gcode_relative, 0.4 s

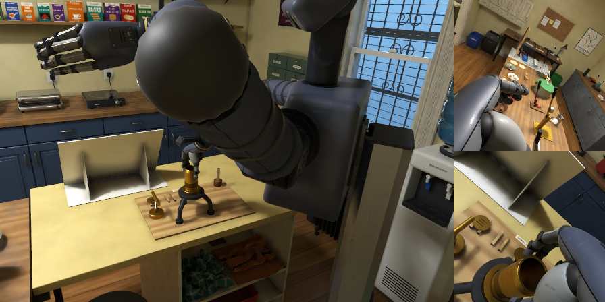R 511 -206 194, 0 -1 -100, 87 -49 0, 55, tips 15 11 125, 24 82 126, 6 82 125, -10 41 59, -22 40 54. L 434 308 681, 92 -14 -37, -19 -98 -9, 96, tips 15 12 123, 21 -106 124, 4 -106 125, -13 -107 122, -28 -104 102. Base. Camera -84 744 760, 39 -83 -39, -89 -44 4

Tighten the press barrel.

T1 G91 G1 X-0.1 Y0.5 Z-0.4 A0.1 B0.2 C44.1 S54.6
T1 M100 (thumb) -0.2 1.3 0.0
T1 M100 (ring) 0.1 -0.7 3.2
T1 M100 (little) 0.5 -0.6 4.7
